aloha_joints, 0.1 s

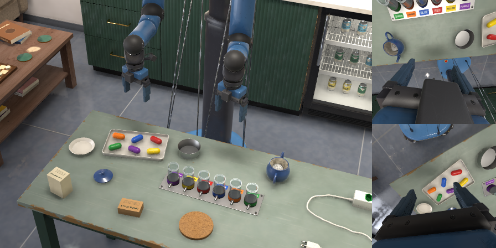R joints -28 21 82 0 -103 28, 501 6 196, 0 0 -100, 0 100 0, 94. L joints 28 7 108 0 -115 -28, 417 395 236, 1 0 -100, 0 -100 0, 94. Torso joints 845. Base. Camera 1704 1159 1403, -62 -46 -64, -61 79 1
[0.490, 0.127, 1.887, 0.000, -2.010, -0.490, 1.00, -0.485, 0.360, 1.434, 0.000, -1.794, 0.485, 1.00, 0.845, 0.000, 0.000, 0.000]

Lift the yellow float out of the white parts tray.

[0.490, 0.133, 1.874, 0.000, -2.006, -0.490, 1.00, -0.485, 0.368, 1.419, 0.000, -1.789, 0.485, 1.00, 0.845, 0.024, 0.010, 0.024]
